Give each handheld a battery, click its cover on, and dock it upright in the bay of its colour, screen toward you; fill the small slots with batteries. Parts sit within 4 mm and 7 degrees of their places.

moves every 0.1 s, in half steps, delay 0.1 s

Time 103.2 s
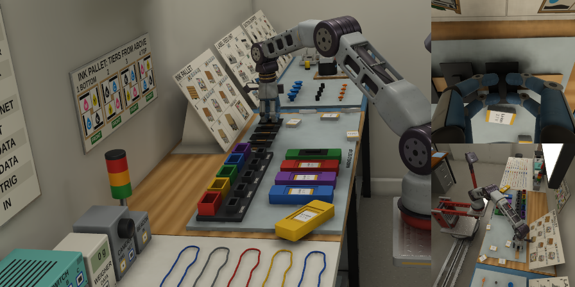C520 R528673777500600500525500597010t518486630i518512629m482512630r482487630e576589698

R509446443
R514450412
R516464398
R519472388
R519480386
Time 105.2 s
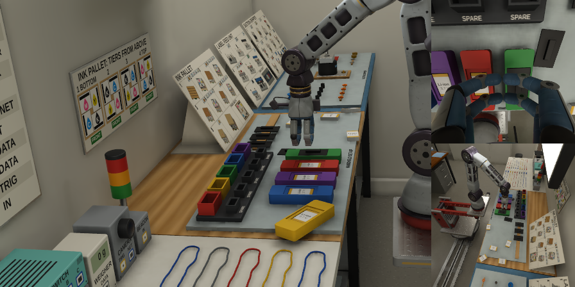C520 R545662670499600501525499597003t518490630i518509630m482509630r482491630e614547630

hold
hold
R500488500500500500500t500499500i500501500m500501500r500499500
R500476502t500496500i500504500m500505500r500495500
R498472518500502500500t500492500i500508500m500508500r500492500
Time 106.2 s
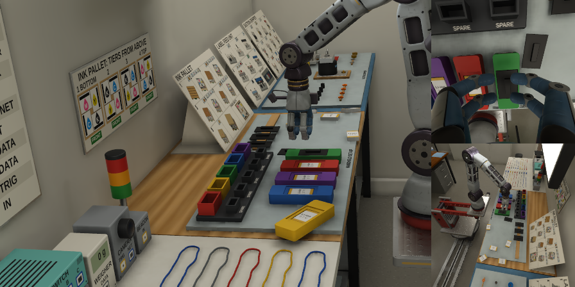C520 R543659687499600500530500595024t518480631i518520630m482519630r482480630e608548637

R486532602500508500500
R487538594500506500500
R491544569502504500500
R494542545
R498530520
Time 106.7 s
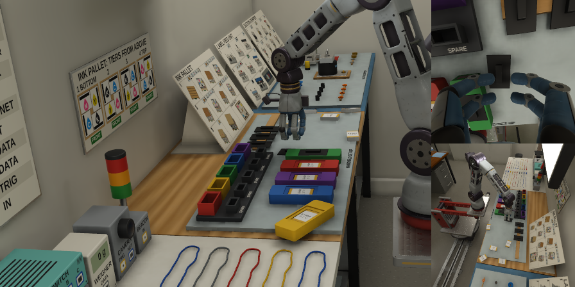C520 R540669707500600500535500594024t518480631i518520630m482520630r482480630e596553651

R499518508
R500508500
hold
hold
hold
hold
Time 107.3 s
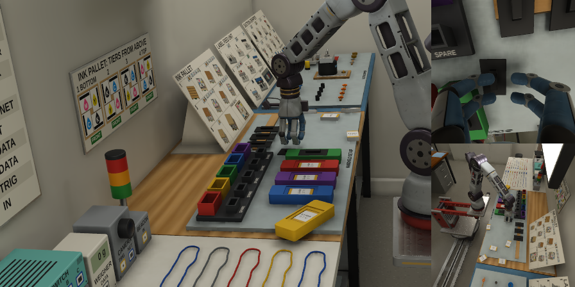C520 R540671708500600500535500594024t518480631i518520630m482520630r482480630e595553653

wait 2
R500506500
R500512502500502500500
R500518502
R502520500500502500500
R500518500
R500516502
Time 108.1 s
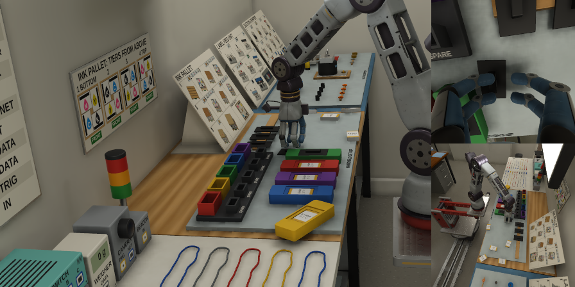C520 R540675708500600500536500593024t518480631i518520630m482520630r482480630e593554654

R500510504
R505504508
R508504517
R510504523r500500501
R510504525t500500501
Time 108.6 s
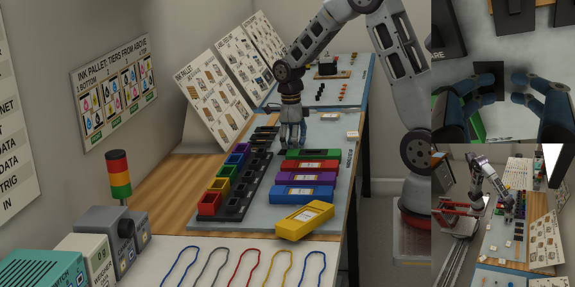C520 R541676710500600500536500593024t518480630i518520630m482520630r482480630e593555656

R510502525
R506500520
R505498514
R503492508
R500484502
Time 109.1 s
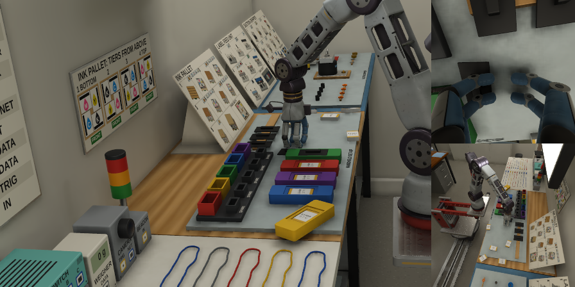C520 R543676715500600500536500593024t518480631i518520630m482520630r482480631e593556658

R495480490
R492480479
R492482475
R492486477
R494492484
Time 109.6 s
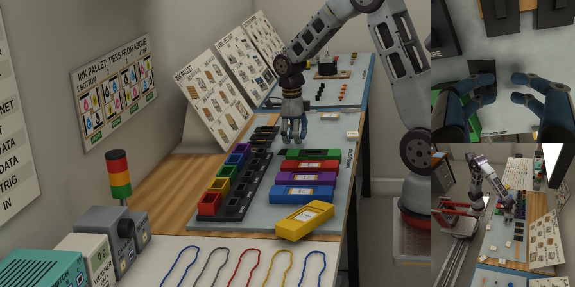C520 R542671711500600500536500593024t518480631i518520630m482520630r482480631e595554654

hold
hold
hold
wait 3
R498498500500490500500t500503500i500497500m500497500r500503500
R498498498500476500500t500502499i500497499m500497499r500504499
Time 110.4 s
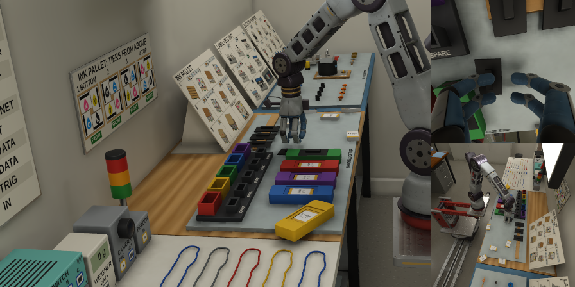C520 R541671710500600500535500594024t518480631i518520630m482520630r482480631e595554654

R497498494500452500500t500501500i500499500m500499500r500501500
R497498492500430500500i500499500m500499500r500501500
R495498488500412500500t500502499i500496499m500496499r500504498
R495500486500402500500t500500499i500500501m500500501r500501500
R494502484498398500500t500502499i500497499m500497499r500504499
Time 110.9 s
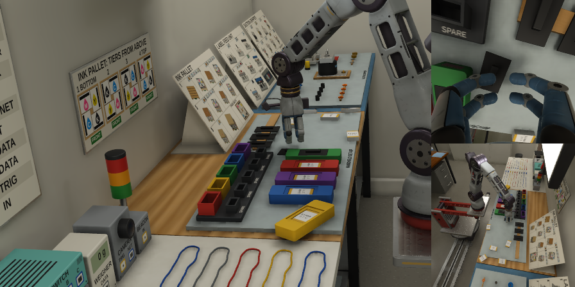C520 R540670708500600500482500598018t518483630i518516630m482516630r482484630e595553652

R494504484498396500500t500500501i500501501m500501501r500499501
R494504484500400500500
R495504486500408500500r500498501
R495504490500428500500
R497504492500450500500
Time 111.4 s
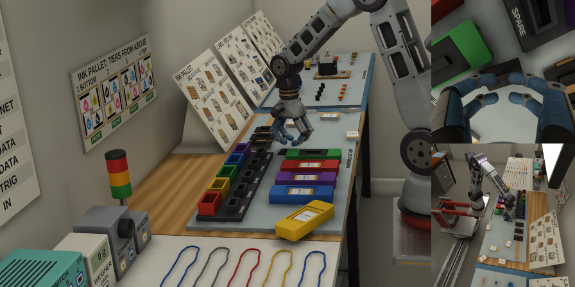C520 R539671704500600500414500552018t518483631i518516631m482517631r482484631e594553651

R499504494500472500500
R500506496
R498512498
R500516498
R500520500
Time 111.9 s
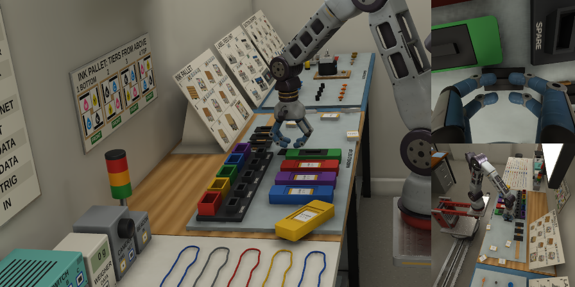C520 R538673703500600500407500536018t518483631i518517631m482517631r482484631e593554652

R500522500
R500520500
R500514500
hold
R500502502
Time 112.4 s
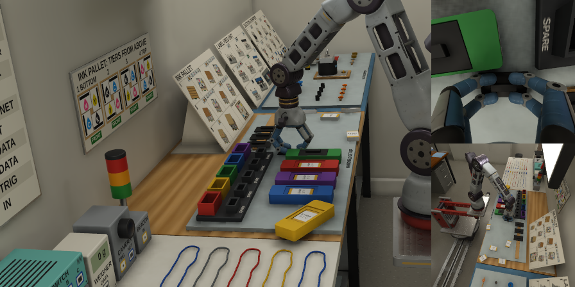C520 R538677703500600500407500536018t518483631i518517631m482517631r482483631e592554653

R503500506
R505500514
R508500521
R511500527
R511500527
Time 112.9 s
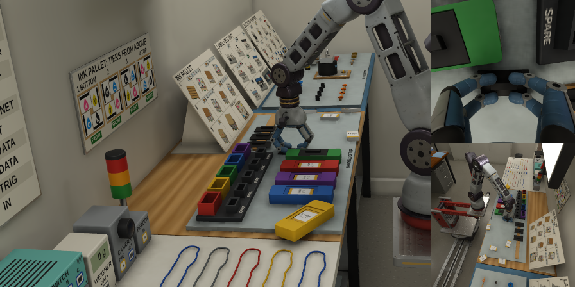C520 R540677706500600500407500536018t518483631i518517631m482517631r482483631e592555655

R510500525
R506500518
R503498512t500499500i500502500m500502500r500498500
R500490504t500497500i500504500m500503500r500496500
R500480500i500503500m500503500r500497500
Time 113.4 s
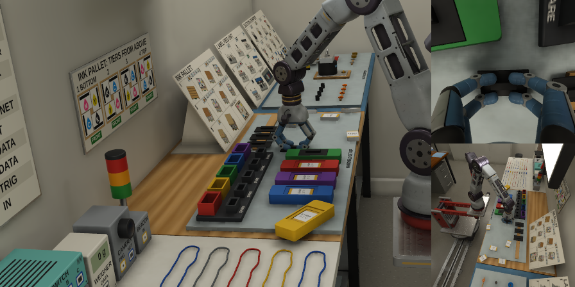C520 R541677711500600500407500536019t518482631i518517631m482517631r482483631e592555657

R500478500500512500500
R500484500500530500500
R500490500500556500500
R500490498500576500500
R500492498500590500500
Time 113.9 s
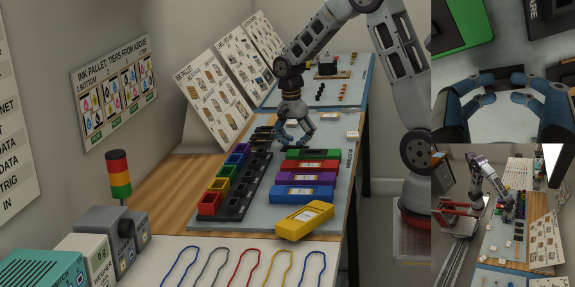C520 R541673711500600500420500560024t518480631i518520631m482520631r482480631e594554655

R500492496500596500500
R500492496500600500500
R500492498500600500500
R498494500500596500500
R498496498500586500500
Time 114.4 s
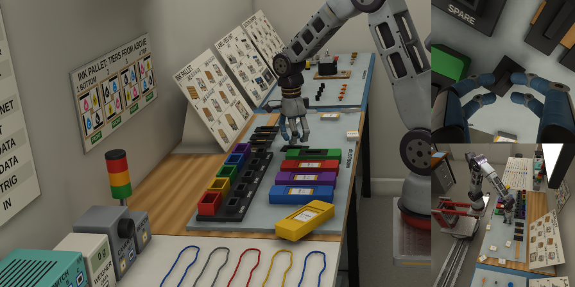C520 R541671710500600500491500600024t518480631i518520631m482520631r482480631e595554654

R500498498500566500500
R500498498500546500500
R500500500500526500500
R500500500500514500500
hold
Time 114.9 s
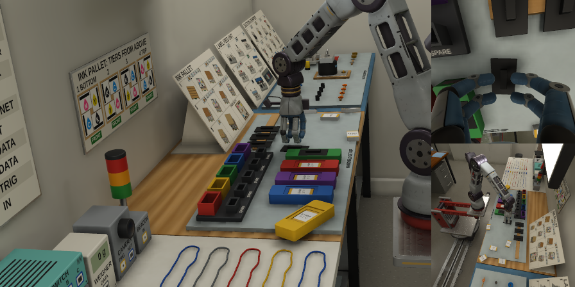C520 R541671710500600500535500594024t518480631i518520631m482520631r482480631e595554654

hold
hold
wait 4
R500506500
R500510500
R500516500
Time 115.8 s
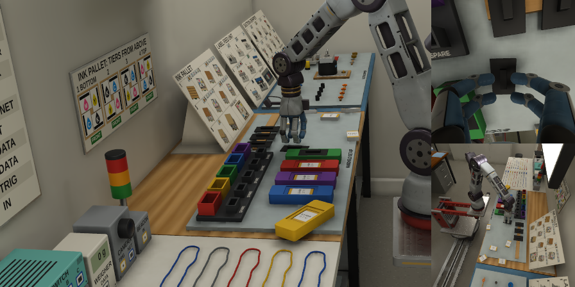C520 R541671710500600500536500593024t518480631i518520631m482520631r482480631e594554654

R500518500
R500522500
R500522500
R500518500
R500514500
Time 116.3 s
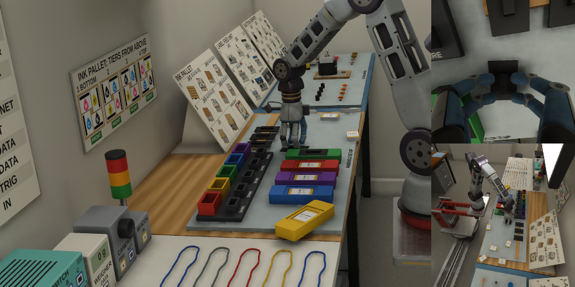C520 R541676710500600500536500593024t518480631i518520631m482520631r482480631e592555656

hold
hold
hold
Rt500505500i500496500m500496500r500504500
Rt500507500i500495500m500495500r500505500
Ri500495500m500495500r500505500
